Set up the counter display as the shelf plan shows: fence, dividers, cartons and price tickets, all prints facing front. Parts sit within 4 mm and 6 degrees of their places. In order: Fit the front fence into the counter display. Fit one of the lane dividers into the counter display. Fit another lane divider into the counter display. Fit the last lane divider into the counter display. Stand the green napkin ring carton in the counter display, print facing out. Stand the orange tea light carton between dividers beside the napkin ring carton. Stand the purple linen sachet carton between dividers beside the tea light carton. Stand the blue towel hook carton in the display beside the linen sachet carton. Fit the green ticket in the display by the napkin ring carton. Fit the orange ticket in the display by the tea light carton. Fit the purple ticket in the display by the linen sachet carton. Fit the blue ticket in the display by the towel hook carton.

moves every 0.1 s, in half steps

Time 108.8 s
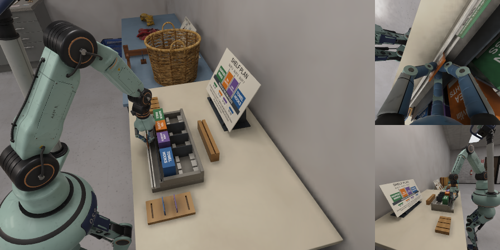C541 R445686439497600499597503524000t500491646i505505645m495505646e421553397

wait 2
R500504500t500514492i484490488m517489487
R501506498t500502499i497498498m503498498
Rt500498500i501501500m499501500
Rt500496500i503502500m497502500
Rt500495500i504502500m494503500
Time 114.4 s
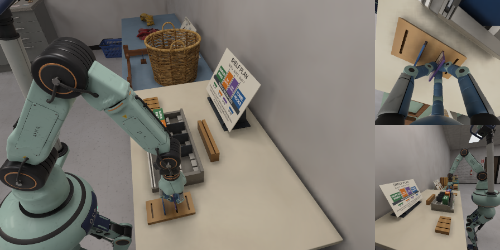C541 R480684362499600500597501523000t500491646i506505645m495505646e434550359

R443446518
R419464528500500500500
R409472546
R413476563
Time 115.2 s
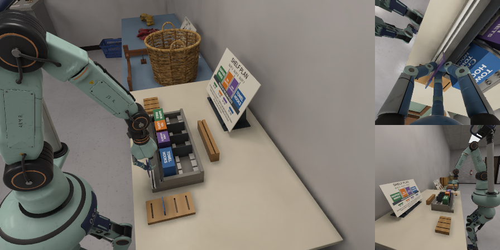C541 R454672391500600499597501523000t500491646i506505645m495505646e411538366

R484490618
R484490618
R487500602504498501500
R490514583
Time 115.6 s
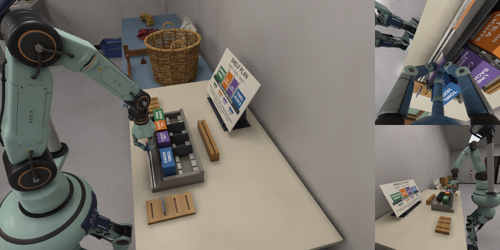C541 R451671414500600499597500524000t500491646i506505645m495505646e413540375

R495532553
R498544527
R501538511
R500524503
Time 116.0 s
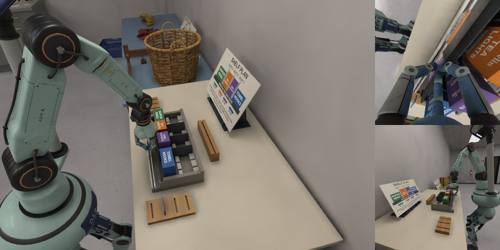C541 R451679419499600500597501524000t500491646i506505645m495505646e418545382

R500510500
R500504500
hold
R500502500
hold
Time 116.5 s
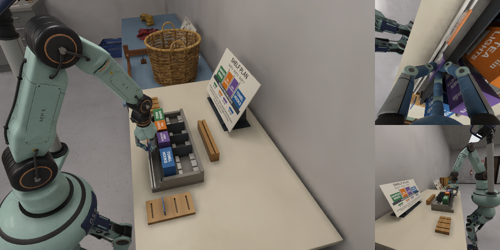C541 R451680419499600501597501524000t500491646i506505645m495505646e419545383

R500500500
R500500500
R500504500499502502500
R497510500497502503500
R497512500499502504500
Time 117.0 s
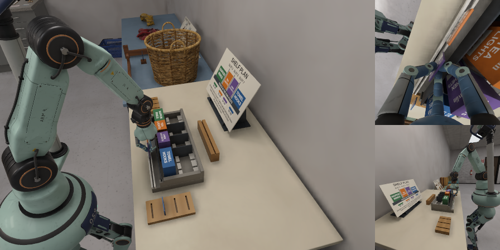C541 R450681419498600500597502523000t500491646i506505645m495505646e420546384

R497510500
R498510499500500503500
R498512499499500502500
R500512500
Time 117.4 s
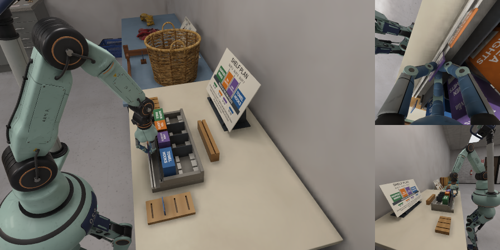C541 R450684419496600499597504522000t500491646i506505645m495505646e421548385

R500510500
R500510500
R500512500
R500510500
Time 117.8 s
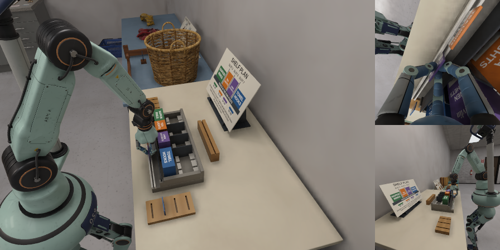C541 R450686419496600499597504522000t500491646i506505645m495505646e423549387

hold
Ri474483478
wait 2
R500504500t500514492i484490489m515490488
R500506500t500501499i498499499m502499499
Rt500498500i502501500m498501500
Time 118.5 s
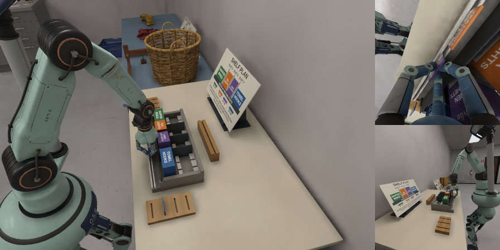C541 R450686419496600499597504522001t500490646i506505645m495505646e423549387

Rt500496500i503502500m497502500
Rt500494500i505502500m494503500
Rt500494500i505502501m494502500
Rt500497500i505501501m494501500
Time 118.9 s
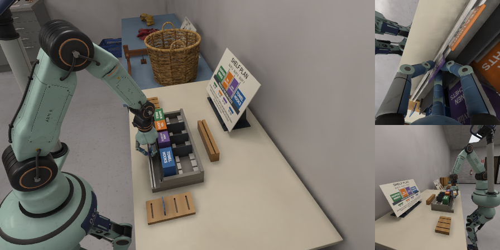C541 R450687419496600499597504522012t500484646i510507646m490508646e423549387

hold
R502494501t500498500i505502500m496502500
R502480501i504502500
R500460497
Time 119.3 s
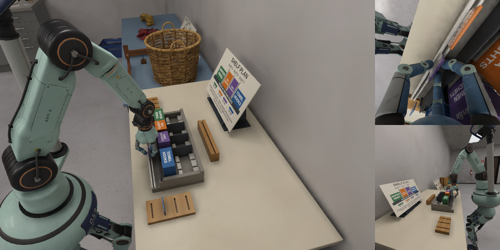C541 R450685420496600499597504522020t500481646i515509646m485509646e422549386

R501438490
R503432474
R507452443
R511478412
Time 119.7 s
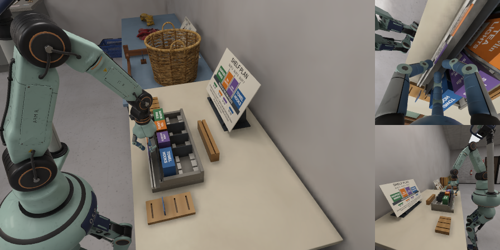C541 R450674415497600500597503522022t500481646i517510646m484510646e415542377

R516494391498500499500
R517500381500500497500
R516502375
R519502372498498499500
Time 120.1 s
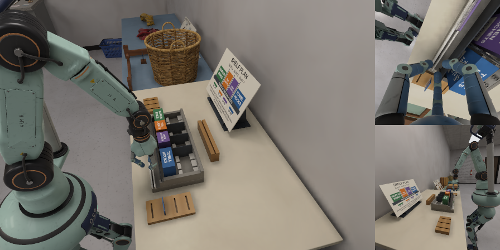C541 R454672388497600501597502522022t500481646i517510646m484510646e411538366

R529504378497498497500
R545506388
R564512405497500497500
R568524429
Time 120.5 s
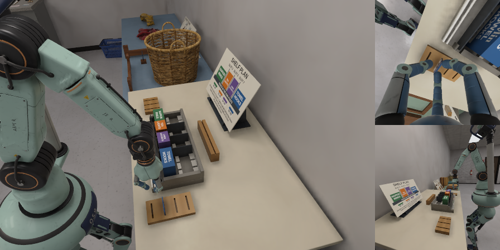C541 R463673364498600501597501523022t500481646i517510646m484510646e415539359

R549542458
R528550479
R511540493
R501524498
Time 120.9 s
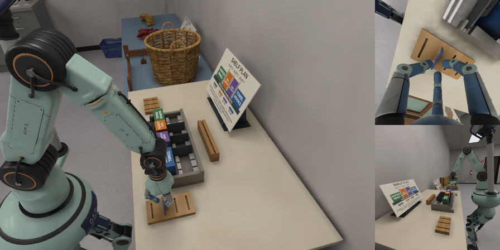C541 R470681358498600500597501523022t500481646i517510646m484510646e426545358

R500512500
hold
hold
hold
R500508500
